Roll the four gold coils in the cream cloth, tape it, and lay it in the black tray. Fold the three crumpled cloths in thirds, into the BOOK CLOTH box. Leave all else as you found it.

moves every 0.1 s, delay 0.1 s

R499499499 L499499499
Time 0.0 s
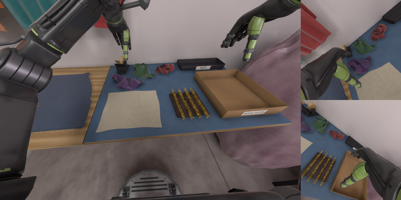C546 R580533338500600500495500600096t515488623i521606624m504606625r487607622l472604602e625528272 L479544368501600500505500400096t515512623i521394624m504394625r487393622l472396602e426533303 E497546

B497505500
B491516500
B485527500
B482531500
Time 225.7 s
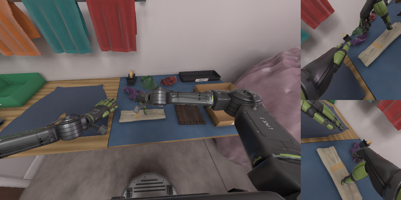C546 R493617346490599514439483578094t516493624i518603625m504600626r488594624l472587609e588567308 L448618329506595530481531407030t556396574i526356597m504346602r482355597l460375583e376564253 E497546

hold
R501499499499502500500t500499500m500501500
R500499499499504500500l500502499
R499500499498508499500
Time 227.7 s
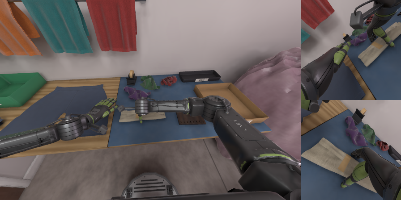C546 R492635346500600499492501600096t515488623i521606624m504606625r488607622l472605602e570577310 L448618329506595530481531407030t556396574i526356597m504346602r482355597l460375583e376564253 E497546

R501501500501500500500t500504501i500494501m500495500r500495500l500497502
R500503500t500511501i500484501m500488500r500488500l500491505
R500503499t500512501i500485501m500488500
Rt500513500i500488500m500488500r500489500l501491504
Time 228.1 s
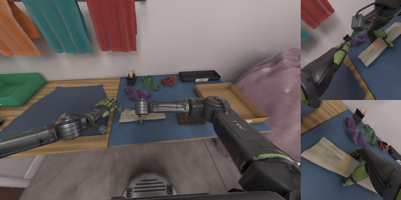C546 R492636346500600500492500600086t515495624i521594625m504598625r488598622l472599605e569578310 L448618329506595530481531407030t556396574i526356597m504346602r482355597l460375583e376564253 E497546

Rt500512500i500488500m500488500r500489500l501490503
Rt500513500i500489500m500488500r500489500l501490502
Rt500511500i500495500m500489500r500489500l500492501
Rt500501500i500499500m500495500r500495500l500495500
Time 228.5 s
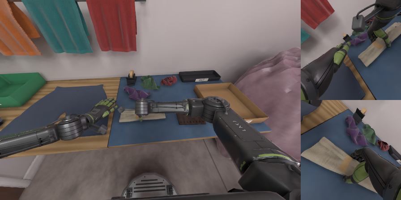C546 R492636346500600500492500600064t515505624i521584625m504585626r488585622l473586609e569578310 L448618329506595530481531407030t556396574i526356597m504346602r482355597l460375583e376564253 E497546

Rm500499500r500494500l500495500
Rt500507500i500497500m500499499
Rt500513500i500495500m500498499
Rt500517500i500493500m500497499
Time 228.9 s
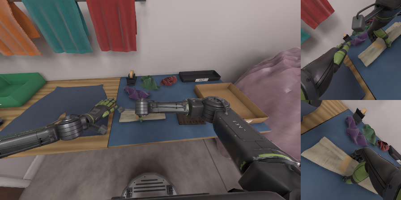C546 R492636346500600500492500600064t516504624i521583625m504583625r488582622l473580609e569578310 L448618329506595530481531407030t556396574i526356597m504346602r482355597l460375583e376564253 E497546

Rm500496500r500498499
hold
hold
Rr500498500
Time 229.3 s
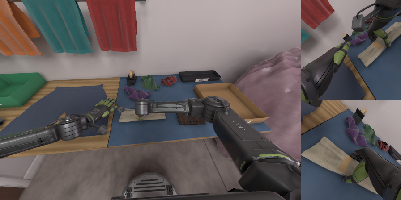C546 R492636346500600500492500600064t516505624i521584626m504584625r488583622l473580609e569578310 L448618329506595530481531407030t556396574i526356597m504346602r482355597l460375583e376564253 E497546

hold
hold
Rr500498500
hold
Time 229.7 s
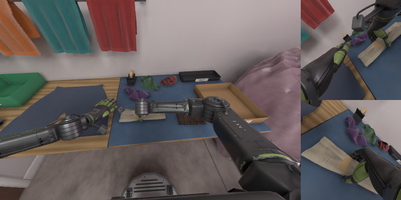C546 R492636346500600500492500600064t516505624i521584626m504584626r487583622l473580609e569578310 L448618329506595530481531407030t556396574i526356597m504346602r482355597l460375583e376564253 E497546

hold
hold
hold
Rr500498500
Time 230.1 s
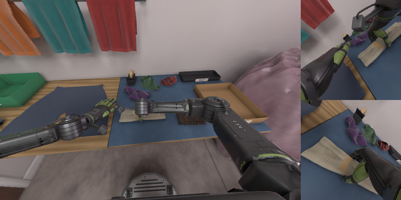C546 R492636346500600500492500600064t516505624i521584626m504584626r487583622l473580609e569578310 L448618329506595530481531407030t556396574i526356597m504346602r482355597l460375583e376564253 E497546

R501499499t500514499i500494499m500497499r500499500l500501500
R501501498t499508500i500498500m501500500r500502500l500505501
R501502498t499503500i500503500m500503500r500504500l500506501
R501502499t499500500i500503500m500503500r500504500l500507500
Ri500503500m500503500l500504499
hold
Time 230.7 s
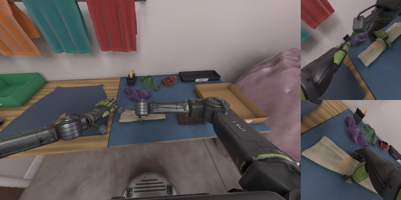C546 R492637346500600500492500600065t515506624i521586625m504586625r487587622l472587610e569579310 L448618329506595530481531407030t556396574i526356597m504346602r482355597l460375583e376564253 E497546

hold
Rt500502500i500499500m500501500r500499500
R501501499t500506500i500495500m500496500r500495500l500498500
Rm500495500l500498500
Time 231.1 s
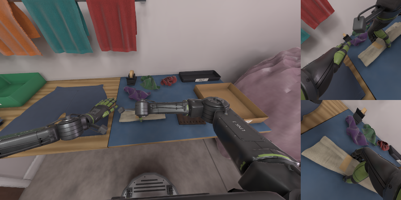C546 R492637346500600501492499600066t515506624i521588625m504586625r487587622l473588610e569579310 L448618329506595530481531407030t556396574i526356597m504346602r482355597l460375583e376564253 E497546

Ri500495500r500495500l500499499
R501502499t500501500i500495500r500495500l499502499
Rm500495500l499503498
Ri500495500m500500501r500495500l499507498
Rt500502500i500495500m500501500r500495500l499508498
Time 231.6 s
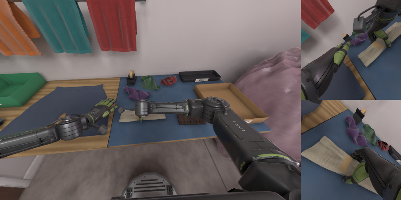C546 R492637346500600501492499600064t515504624i521584625m504584625r487583622l473582611e569579309 L448618329506595530481531407030t556396574i526356597m504346602r482355597l460375583e376564253 E497546

Rr500495500
Ri500495500r500495499
R502501498r500494499
hold
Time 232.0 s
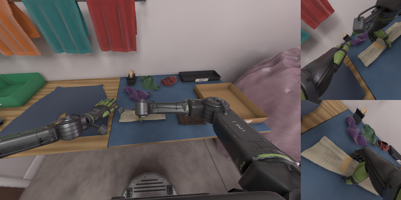C546 R492637346500600501492499600065t515503624i521582626m504584625r487581622l472590609e569579309 L448618329506595530481531407030t556396574i526356597m504346602r482355597l460375583e376564253 E497546

R501502498i500495500
R501502498r501500500
hold
Rt499503501
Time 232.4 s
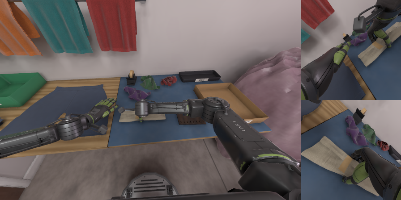C546 R492637346499600501492499600066t516502624i521582626m504584625r487580622l472590609e569579309 L448618329506595530481531407030t556396574i526356597m504346602r482355597l460375583e376564253 E497546

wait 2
Rt500507500i500498499m500499500
Rt500514500i500494499m500497500r500498500
Rt500521499i500491499m500495500
hold
Ri500490499
